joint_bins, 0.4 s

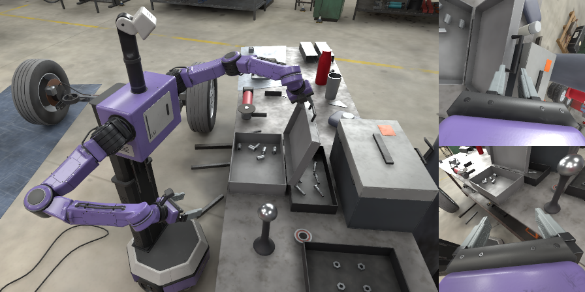R joints 128 116 40 128 -38 -60 128, 397 -259 1060, 36 82 -44, 92 -40 -1, 94. L joints 111 25 80 57 29 121 102, 686 295 1240, 30 51 -81, 81 31 50, 29. Torso joints 841. Camera 829 -882 1933, -34 70 -63, 91 41 -3

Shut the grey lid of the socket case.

128 128 128 128 128 128 128 255 127 128 127 126 127 125 127 79 128
